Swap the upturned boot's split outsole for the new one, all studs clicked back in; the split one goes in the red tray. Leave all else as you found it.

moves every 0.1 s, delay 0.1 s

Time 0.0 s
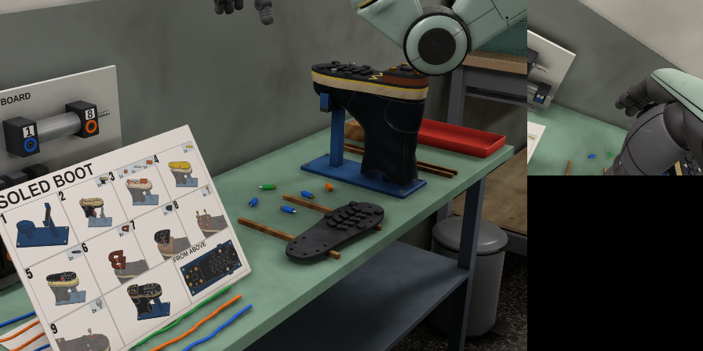C523 R491554560500600500442500581115t519487648i527625649m505626650r484626645e568561530

hold
Rm500498500
Ri497500500m500477498r500488501
Ri495500500m501448482r500451492
Ri493500499m502436455r502430465
Rm502454450r503441438
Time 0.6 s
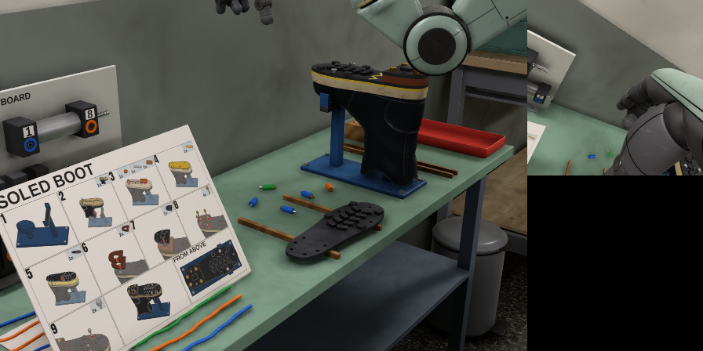C523 R491554560500600500442500581098t519487648i523624649m506585640r483591643e568561530

Rm502480465r504473445
Rm501496486
Rm500498492r500500491
Ri500501500m500500494
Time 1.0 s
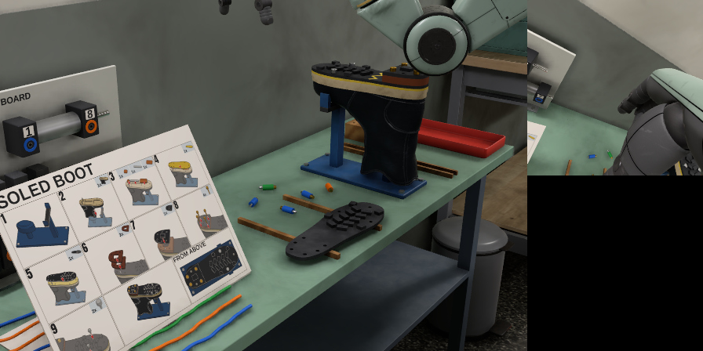C523 R491554560500600500442500581081t520487647i520621650m508553595r487549581e568561530

R501503501t500503501i500497500
R502508502t500507501i500494500
R509514508t500510501i500491500
R518518517501501501500t500511500i500490500
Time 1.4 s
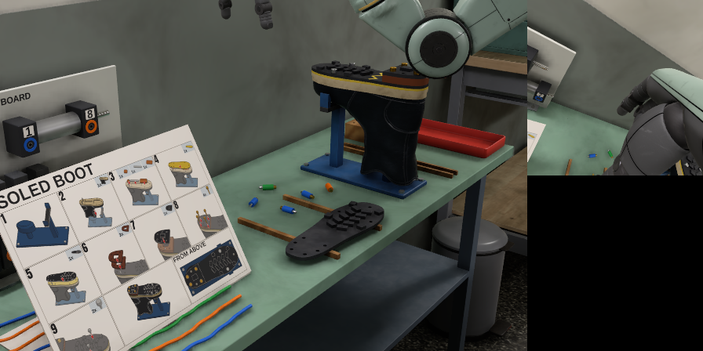C523 R492557561500600500442500581073t520492649i520616650m508553590r487548580e569562530

R527519526t500510500i500490500
R534518533t500510500i500490498
R538516536501501500500t500510500i500490492
R539515537501502500500t500510495i501490486
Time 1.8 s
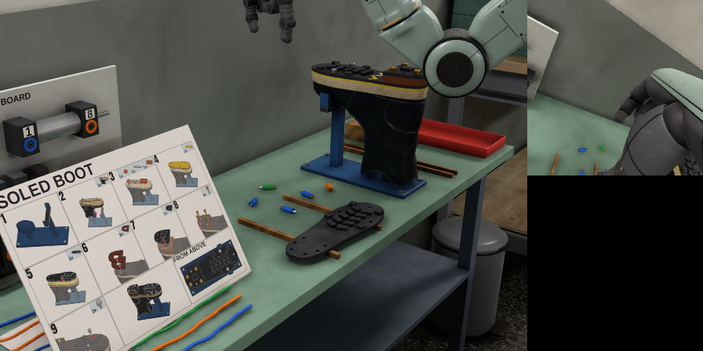C523 R504565573499600501443498582053t520505649i520602649m508553590r487548580e579571535

R538514536t501511488i502490483
R538513536501501500500t501510484i502491488
R539512537501501500500t501506487i501491495
R539511537501501500500t501506491i501491499
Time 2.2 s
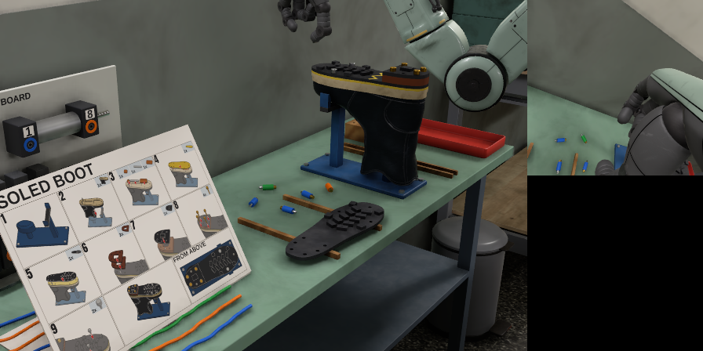C523 R521571589498600502444497583032t521520635i522588631m508553590r487548580e591580542

R539511537501501500500t501508495i501490500
R539512537501501500500t501510498i501495500
R538512537501502500500t500509499i500495500
R539511537t500506500i500497500
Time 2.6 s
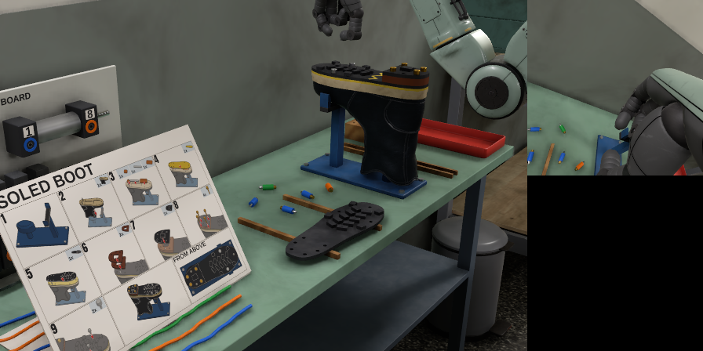C523 R538576606498600503445496584017t522529629i523578630m508553590r487548580e604585549

R539511537501501500500t500505500i500499500
R539512537501501500500t501503498i501493497m500500498r500500498
R538511537501501501500t500498500i500499500m500499500r499500500
R538511536501501500500t500500501m500500501r500500501
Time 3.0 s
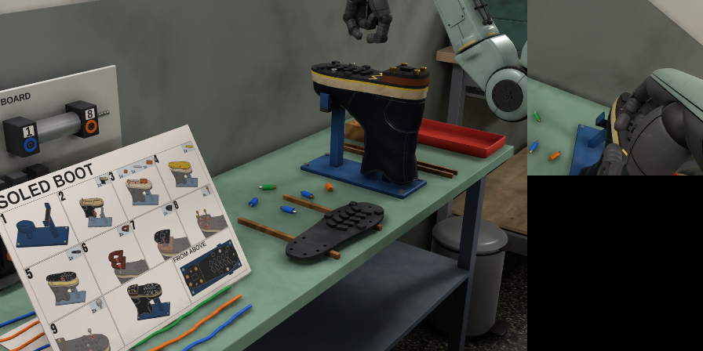C523 R555581622497600504447495584008t523535628i524573629m508553588r487548579e615588554

R536511534501501500500t500502500i500499500m500500501r500500501
R532510530501501500500t501512496i502490496m500500497r500500497
R524507522501501500500t500502500i500501501m500501500r500500499
R515504514501501500500i499505502m500500501r500500501
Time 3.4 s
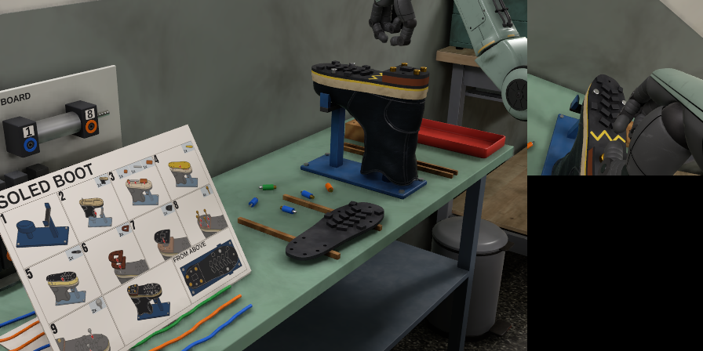C523 R570585637497600505448494585001t523541627i525569628m508552588r486549578e624590558

R507502507r500500502
hold
R500500500
hold
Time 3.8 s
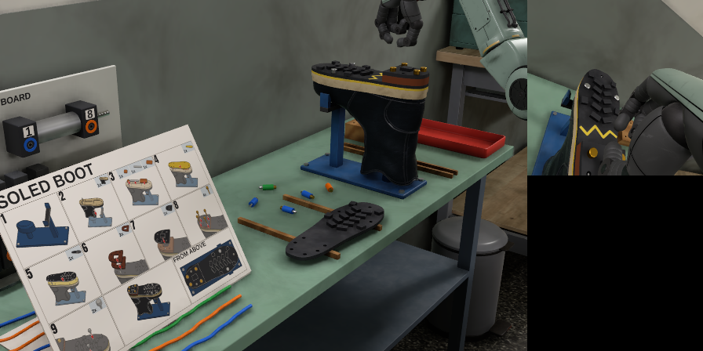C523 R573586639496600506448493585008t522537629i524576631m508552590r486548580e626590559

hold
R500502500
R500506500
R500511499
R500515499
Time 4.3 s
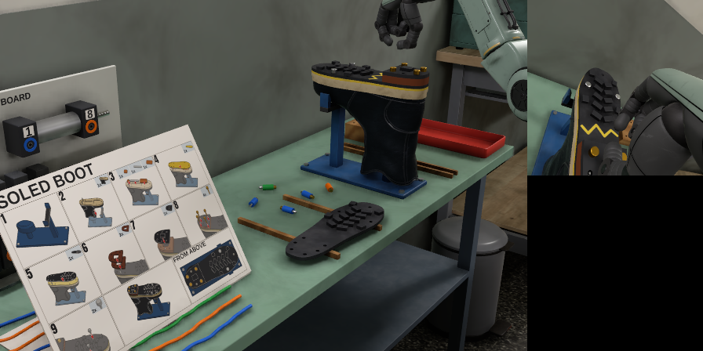C523 R573589639497600506448493585008t522537629i524576631m508552590r486548580e627591557

R500517500
R500518499
R500517500
R500515500
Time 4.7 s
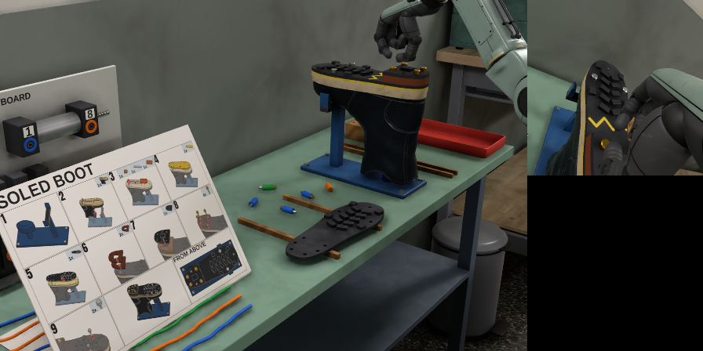C523 R573596639497600506448494585008t522537629i523576631m508552590r486548580e628592554

R500512500501501500500
R500509500
R500507499
hold
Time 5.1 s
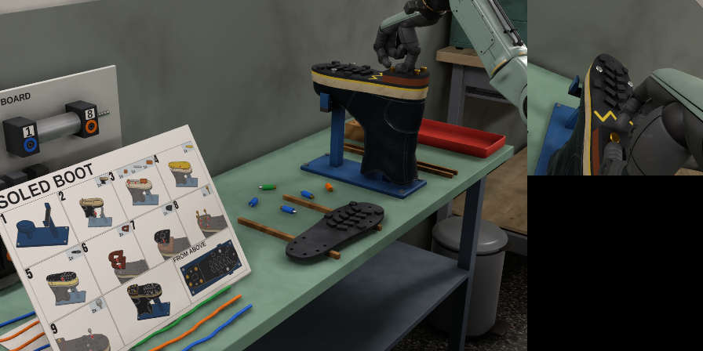C523 R573601639497600506449493586008t522537629i523576631m508552590r486548580e630594551

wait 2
Rt500503500i500497500
Rt500506500i501495500
Ri501495500
Rt500503500i501494500
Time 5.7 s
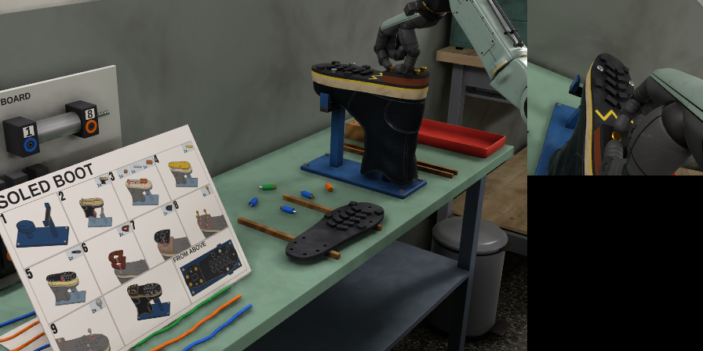C523 R573601639497600506449493586002t522541629i524573631m508552590r486548580e630594550

Rt500497499i500499499
Rt501506496i501492495m500500498r500500498
Rt502515491i503485490m500499496r500500496
Rt502519489i504481488
R500498500i504482489m500500496r500500496
